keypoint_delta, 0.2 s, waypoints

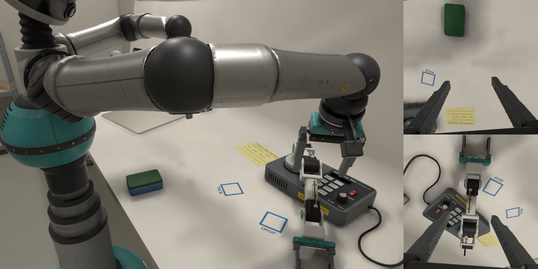R 247 315 496, 7 94 34, -98 0 21, 80. L -61 292 783, 0 100 0, -55 0 84, 80. Camera 1237, 0 43 90, 100 0 0

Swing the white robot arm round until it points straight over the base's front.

R500550510480500504520500496 L500499500
